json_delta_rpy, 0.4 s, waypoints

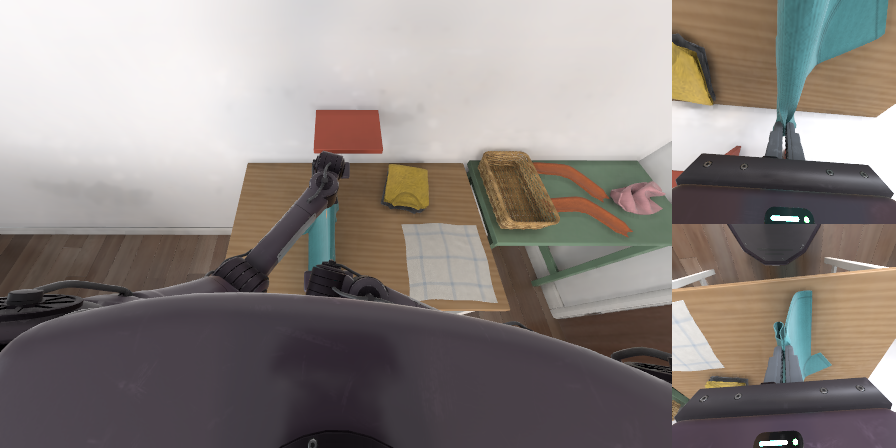R 287 40 209, 31 2 -95, -10 100 -1, 4. L 651 76 211, 57 6 -82, -10 100 0, 4. Base. Camera 119 6 853, 46 5 -88, 10 -99 0

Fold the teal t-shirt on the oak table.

{"right": {"position": {"x": -0.2, "y": 0.0, "z": 0.2}, "grip": 0.01}, "left": {"position": {"x": 0.0, "y": 0.0, "z": 0.5}, "grip": 0.00}, "base": {"forward": 0.1, "left": 0.0, "turn_left": 0.0}}
